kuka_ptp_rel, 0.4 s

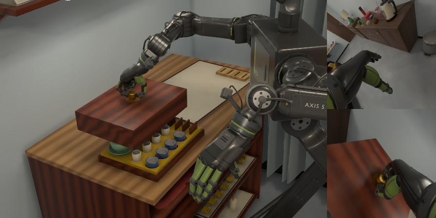R joints 86 41 -83 111 51 -89 81, 522 -155 1003, 1 0 -100, 97 -23 1, 14, tips 17 26 107, 17 66 109, 6 45 63, -10 42 56, -22 41 51. L joints 60 113 -47 122 84 -67 41, 342 489 1096, 0 0 -100, -92 -38 0, 96, tips 15 12 123, 21 -106 124, 4 -106 125, -13 -107 122, -28 -104 102. Torso joints 423. Base. Camera 497 1296 1750, -5 -87 -49, -99 9 -6

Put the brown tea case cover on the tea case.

R: PTP_REL {A1 -1.12, A2 -2.01, A3 0.38, A4 8.78, A5 -0.36, A6 -6.75, A7 8.33}
R: GRIP(0.4)
L: PTP_REL {A1 -0.10, A2 0.01, A3 -0.62, A4 0.20, A5 -0.46, A6 0.58, A7 0.29}
SET_torso({t1 3.4})
